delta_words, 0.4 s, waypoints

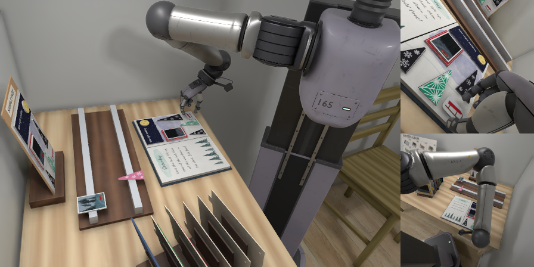R 28 590 890, 0 100 0, -92 0 -40, 19, tips 12 17 105, 12 61 105, 6 36 62, -8 34 56. Base. Camera 623, 7 61 79, 99 -11 0

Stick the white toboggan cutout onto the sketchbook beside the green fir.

R right 1 down 1 near 3 close 10t500507499i500494500m500500500r500500500
